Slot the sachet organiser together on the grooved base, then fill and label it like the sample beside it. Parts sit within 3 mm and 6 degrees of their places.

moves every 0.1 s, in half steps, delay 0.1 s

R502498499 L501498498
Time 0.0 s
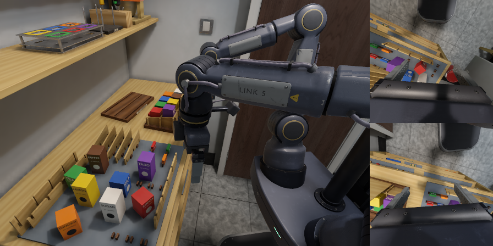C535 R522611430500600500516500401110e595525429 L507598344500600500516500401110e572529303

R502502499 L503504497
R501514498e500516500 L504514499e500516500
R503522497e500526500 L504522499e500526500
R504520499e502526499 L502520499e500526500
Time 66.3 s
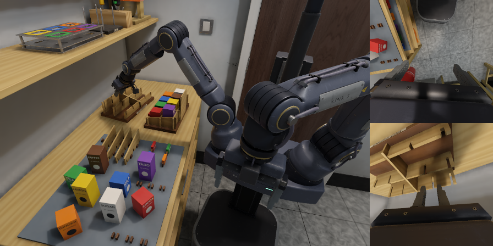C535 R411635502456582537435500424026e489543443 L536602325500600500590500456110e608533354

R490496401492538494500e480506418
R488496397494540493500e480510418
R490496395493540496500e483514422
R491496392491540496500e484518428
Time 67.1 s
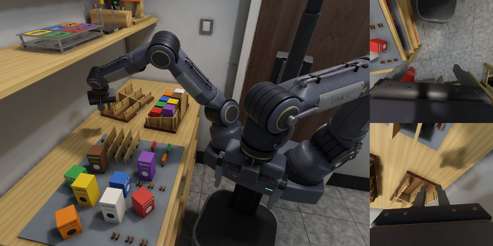C535 R407634458486589544404500470026e484548413 L536602325500600500590500456110e608533354

R510498394489538499500
R518498391489540499500
R524496392489538499500
R527494403490536501500
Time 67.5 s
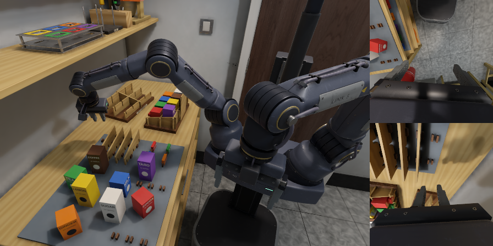C535 R410634436499592540400500498026e484552404 L536602324500600500590500456110e608533354

R531496415492532500500
R528498436494524500500
R521502455494516500500
R514502475496510501500
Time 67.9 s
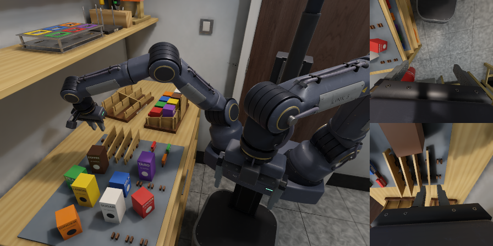C535 R415634422505594535401500516026e486552399 L536602325500600500590500456110e608533354

hold
hold
hold
hold
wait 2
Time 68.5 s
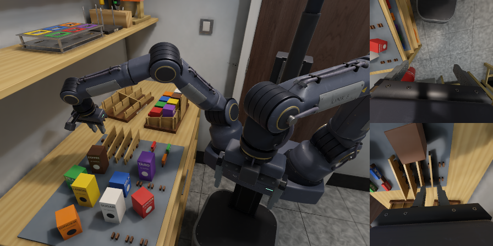C535 R416634420506594534402500518026e487552399 L536602325500600500590500456110e608533354

hold
R502518501
R501542502
R502560501
R502564501
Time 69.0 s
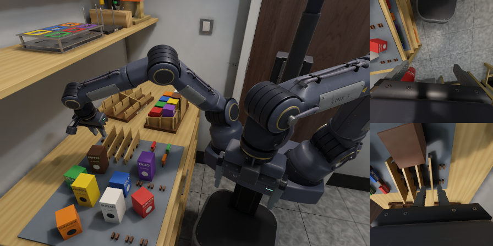C535 R416641421506594534402500518026e484555398 L536602325500600500590500456110e608533354

R502566501
R502564501
R502550499
R502536499500500500474
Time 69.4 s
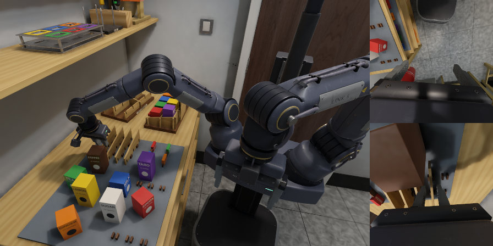C535 R416655420506594534402500518026e481561395 L536602325500600500590500456110e608533354

R502518501
R502506501
hold
R502498499
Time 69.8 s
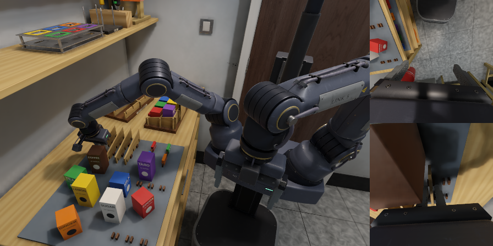C535 R416657421506594534402500518005e480562395 L536602325500600500590500456110e608533354

R502498499
hold
hold
R502478501
R502458501
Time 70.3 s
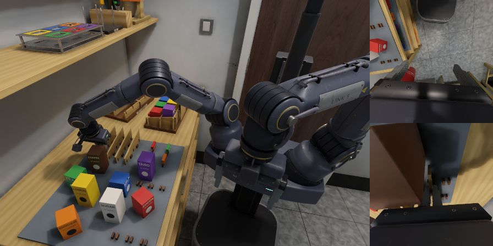C535 R416657421506594534402500518005e480561395 L536602325500600500590500456110e608533354

R503444510498496501500
R504444522500492500500
R506454544500482500500
R507468564500472500500
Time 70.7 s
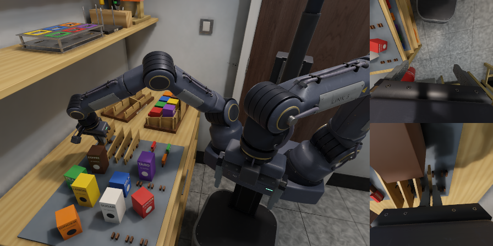C535 R416647423505594534401500514005e484555399 L536602325500600500590500456110e608533354

R507478579500466500500
R507478587502462499500
R509478587502460499500
R509478585501462502500
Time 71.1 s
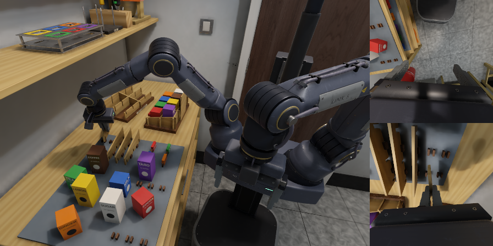C535 R417642440496594534401501488005e487547409 L536602325500600500590500456110e608533354

R509478585501462502500
R509478585500462500500
R507480587502460499500
R507480587500460500500
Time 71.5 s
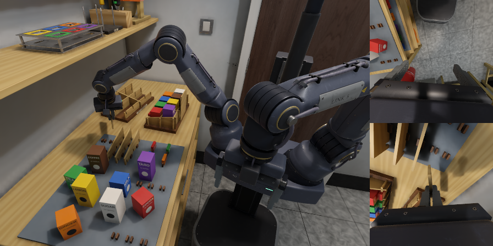C535 R418638457487594532408500461005e491541422 L536602325500600500590500456110e608533354

R508482583500462500500
R509484585500462500500
R509486585500460500500
R509486585501460502500
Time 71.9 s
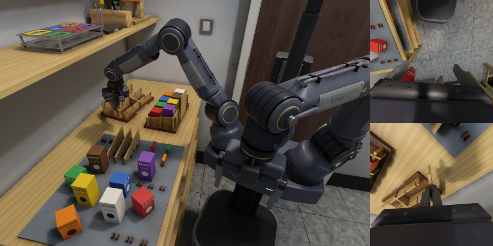C535 R419635475479594527422500437005e493539433 L536602325500600500590500456110e608533354

R509484585501462502500
R510486582502462499500
R510488582502460499500
R509490578500462500500
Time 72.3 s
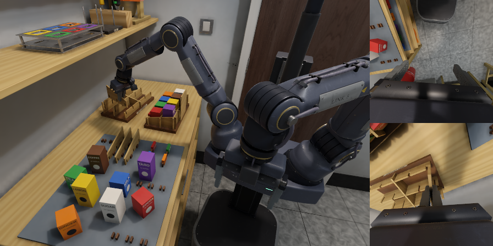C535 R420633492472594520442500418005e493540442 L536602325500600500590500456110e608533354

R509494570500466500500
R508500558501472502500
R506512538501482502500
R505522519500492500500
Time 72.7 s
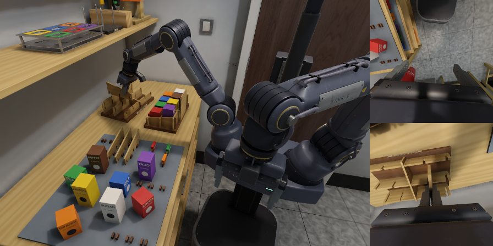C535 R421632506467594513462500408005e491544449 L536602325500600500590500456110e608533354

R504516505
R502504501
hold
R502498501
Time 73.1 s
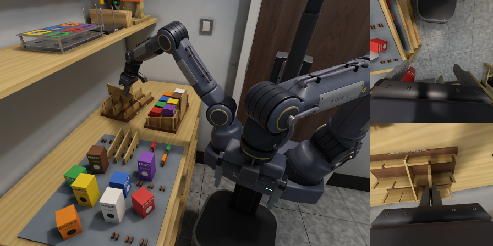C535 R422635507468594513464500407005e490545450 L536602325500600500590500456110e608533354

hold
R500504500500498500500
R501506502
R501510502
R502508501
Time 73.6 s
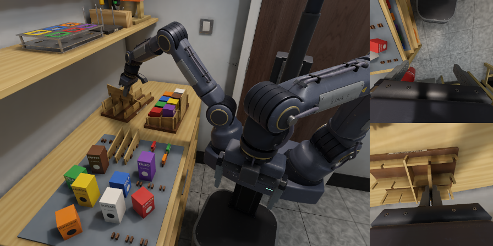C535 R421637507468594513464500407005e489546450 L536602325500600500590500456110e608533354

R504510501
R502508501
R502510501
R502510499
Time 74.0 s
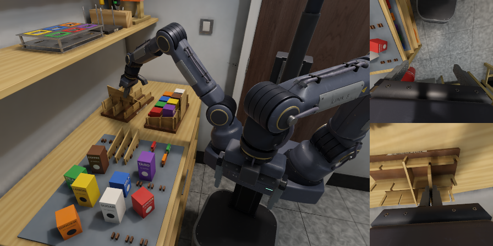C535 R421639507468594513465500407005e488546451 L536602325500600500590500456110e608533354

R504510499
R502510499
R502510501
R502508501
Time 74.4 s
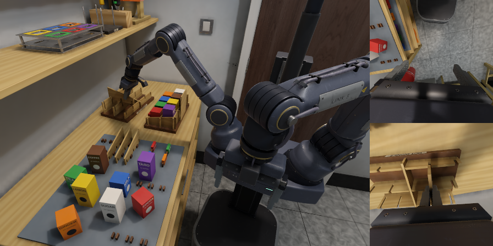C535 R421642507468594513464500407005e487547451 L536602325500600500590500456110e608533354

R502508501
R502510499
R502510499
R502510499
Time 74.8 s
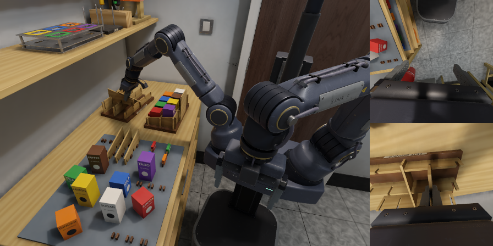C535 R421644507468594513464500407005e487548452 L536602325500600500590500456110e608533354

R502508501
R502510501
R502510501
R502510501
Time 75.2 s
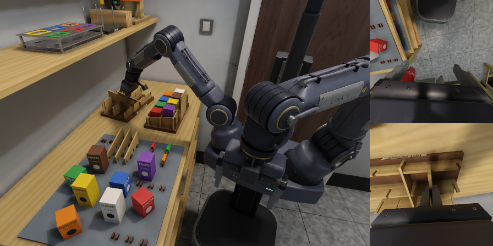C535 R421647507468594513464500407005e486549452 L536602325500600500590500456110e608533354

R502508501
R502508501
R504510501
R504510501
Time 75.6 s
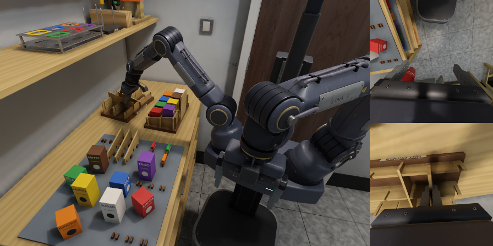C535 R421649507468594513464500407005e485550453 L536602325500600500590500456110e608533354

R502510499
R502510499
R502510499
R502508501
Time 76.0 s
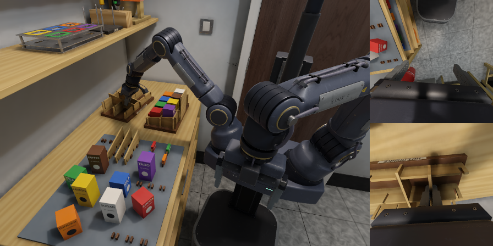C535 R421652507468594513464500407005e484551453 L536602325500600500590500456110e608533354

R502508501
R502510501
R502510499
R502510499
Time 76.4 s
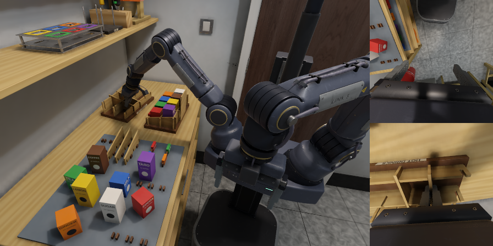C535 R421654507468594513464500407005e483552454 L536602325500600500590500456110e608533354

hold
R502500501
hold
hold
hold
R502498501
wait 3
R502498499500500500513
hold
hold
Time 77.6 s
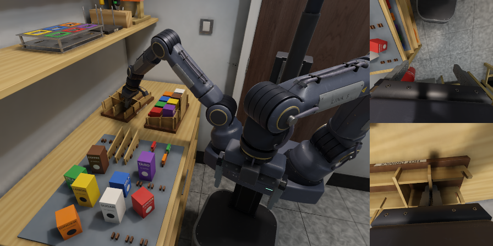C535 R421654507468594513464500407005e483552454 L536602325500600500590500456110e608533354

hold
hold
R502498501
R502496501
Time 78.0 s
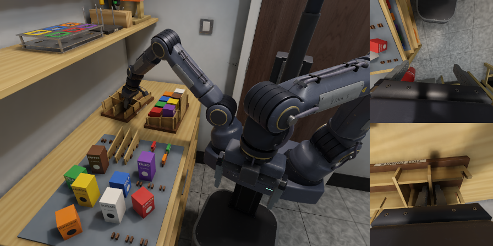C535 R421654507468594513464500407018e483552454 L536602325500600500590500456110e608533354

R502478501
R502452501
R502428499
R499416496500502500508
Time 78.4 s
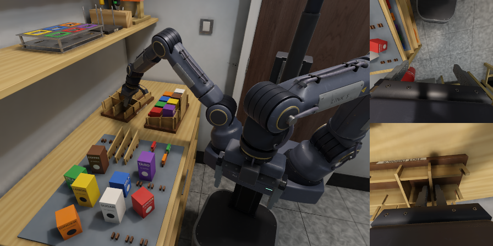C535 R421648507468594513465500407018e486549452 L536602325500600500590500456110e608533354

R490430486500508500500
R476458471498516499500
R463482450497526497500
R456494431499534496500
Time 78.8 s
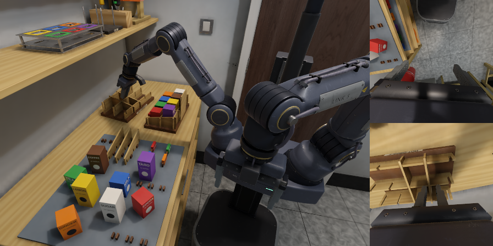C535 R418636503469594514457500410026e487546446 L536602325500600500590500456110e608533354

R461498417497538497500
R468498407497542497500
R485496407497542497500
R498498403497540497500
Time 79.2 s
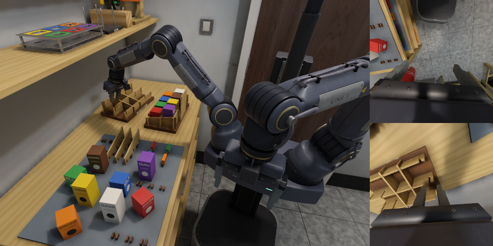C535 R410636485477595520434500425026e484546435 L536602325500600500590500456110e608533354

R515496403495542497500
R526492406495542497500
R537490407495542497500
R544490409495540497500
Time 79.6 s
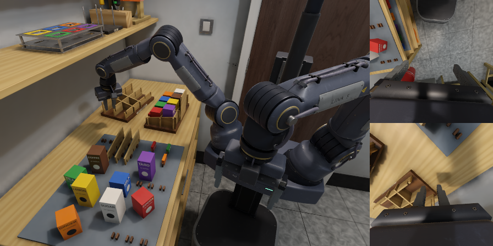C535 R413635465486596523415500447026e488543425 L536602325500600500590500456110e608533354

R550490410493540498500
R552490411493540498500
R555490412493542498500
R554490410496542499500
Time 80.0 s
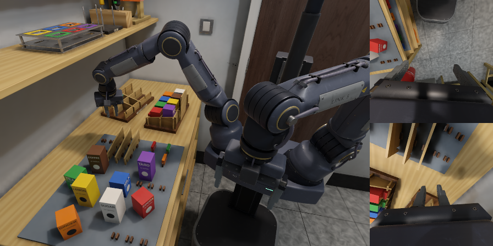C535 R423634447494597522404500473026e495538419 L536602325500600500590500456110e608533354

R550490410496540499500
R546490411494540500500
R539492415494538500500
R529494424496532499500
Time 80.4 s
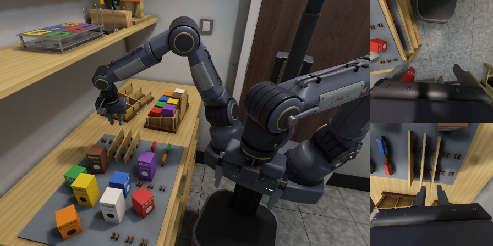C535 R433632428500598520400500502026e502535414 L536602325500600500590500456110e608533354

R520504443496524501500
R511516464498516501500
R508516483
R502506493
